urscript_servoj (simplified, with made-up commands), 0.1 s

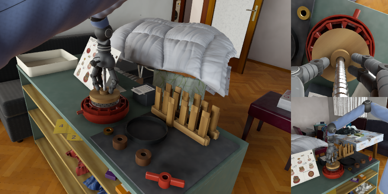R joints 114 -2 -114 95 -64 21 80, 688 210 138, 0 -1 -100, -29 96 -1, 45, tips 0 -34 176, 15 36 178, -15 30 178. Torso joints 602. Base. Camera 229 -636 600, 57 68 -47, 78 -62 6
servoj([1.9830, -0.0375, -1.9944, 1.6532, -1.1097, 0.3730, 1.3947])
rq_move(180)
set_thumb([0.000, -0.034, 0.176])
set_index([0.015, 0.036, 0.178])
set_middle([-0.015, 0.030, 0.178])
set_torso([0.602])
set_base([0.000, 0.000, 0.0000])

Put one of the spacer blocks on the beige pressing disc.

rq_move(153)
set_thumb([0.000, -0.042, 0.176])
set_index([0.015, 0.041, 0.178])
set_middle([-0.015, 0.041, 0.178])
set_base([0.000, 0.000, 0.0002])
